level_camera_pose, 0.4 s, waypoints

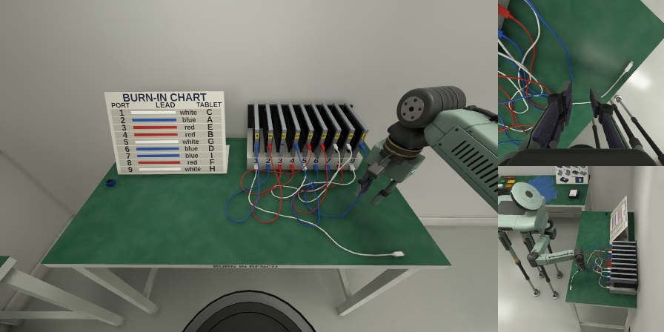R 319 410 326, 0 100 1, 54 0 -84, 29. Base. Head 0 43. Camera 1352, 0 69 73, 100 0 0
R580602331500600501554500416029 B500500500 E500500

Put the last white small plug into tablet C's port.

R597611310500600499513499401029
